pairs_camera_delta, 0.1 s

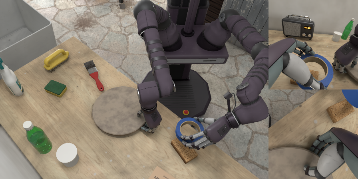R 44 139 1091, -42 28 86, 71 69 12, 32, tips 15 15 139, 21 62 141, 5 62 141, -13 66 136, -27 58 121. L 228 157 953, -62 13 78, 56 -62 55, 102, tips 15 14 141, 22 -97 142, 3 -108 141, -13 -103 136, -28 -102 121. Camera 994, 0 -59 -81

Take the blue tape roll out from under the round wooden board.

R: position x=+6 y=+3 z=-3 rotation rx=-0.4 ry=+0.5 rz=-0.4 grip=+13 thumb thumb_x=+0 thumb_y=-10 thumb_z=+0 index index_x=+0 index_y=+12 index_z=-1 middle middle_x=+0 middle_y=+9 middle_z=-1 ring ring_x=+0 ring_y=+10 ring_z=+0 little little_x=+0 little_y=+13 little_z=+0 | L: position x=+1 y=-1 z=-1 grip=-15 thumb thumb_x=-1 thumb_y=-32 thumb_z=+4 index index_x=-3 index_y=+15 index_z=+0 middle middle_x=+3 middle_y=+20 middle_z=+0 ring ring_x=+1 ring_y=+7 ring_z=+1 little little_x=+0 little_y=-1 little_z=+0
